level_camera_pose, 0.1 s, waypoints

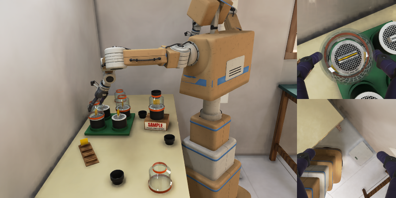R 302 305 1666, -20 96 22, 73 -1 68, 107, tips 0 -62 146, 0 61 147. L -337 507 1175, -48 85 22, 41 0 91, 84, tips 0 51 146, 0 -50 147. Base. Camera 1431, -2 37 93, 100 4 0
R575576666480596522573499568107t500500500i500500500 L416627544452585522541500591084t500500500i500500500 B500500500

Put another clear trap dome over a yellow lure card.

R575576667481596522573499568107 L416630544452585522541500591069t500482499i500528497
